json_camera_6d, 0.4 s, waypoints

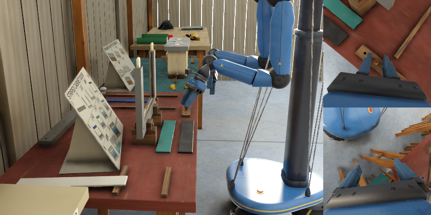R 287 -105 2164, -12 95 -27, -28 -30 -91, 94. L 112 -19 1746, -51 86 3, -41 -27 87, 34. Base. Camera 555, -1 -95 -30
{"right": {"position": [0.287, -0.105, 2.164], "rotation": [0.952, 0.035, -0.304, -0.281, -0.296, -0.913], "gripper": 0.094}, "left": {"position": [0.112, -0.019, 1.746], "rotation": [-0.755, -0.435, -0.491, -0.409, -0.273, 0.871], "gripper": 0.034}, "base": [0.000, 0.000, 0.000]}

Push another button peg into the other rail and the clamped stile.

{"right": {"position": [0.287, -0.105, 2.164], "rotation": [0.952, 0.035, -0.304, -0.281, -0.296, -0.913], "gripper": 0.094}, "left": {"position": [0.112, -0.015, 1.747], "rotation": [-0.754, -0.438, -0.490, -0.409, -0.271, 0.871], "gripper": 0.034}, "base": [0.000, 0.000, 0.000]}
